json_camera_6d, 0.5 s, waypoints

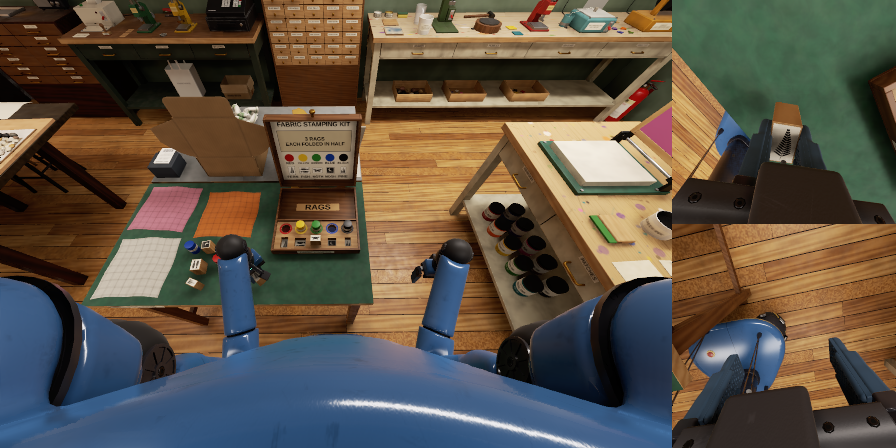R 331 195 804, 0 53 85, 100 0 0, 94. L -285 184 797, -1 53 85, 66 -63 40, 27. Base. Head 0 58. Camera 1657, 0 -53 -85
{"right": {"position": [0.331, 0.195, 0.804], "rotation": [0.001, -0.849, 0.528, 1.000, 0.001, 0.000], "gripper": 0.094}, "left": {"position": [-0.285, 0.184, 0.797], "rotation": [-0.747, -0.565, 0.350, 0.664, -0.630, 0.402], "gripper": 0.027}, "base": [0.000, 0.000, 0.000], "head": [0.001, 1.012]}

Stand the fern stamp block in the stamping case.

{"right": {"position": [0.331, 0.195, 0.804], "rotation": [0.001, -0.849, 0.528, 1.000, 0.001, 0.000], "gripper": 0.094}, "left": {"position": [-0.266, 0.125, 0.784], "rotation": [-0.609, -0.672, 0.421, 0.793, -0.516, 0.324], "gripper": 0.021}, "base": [0.000, 0.000, 0.000], "head": [0.004, 1.012]}
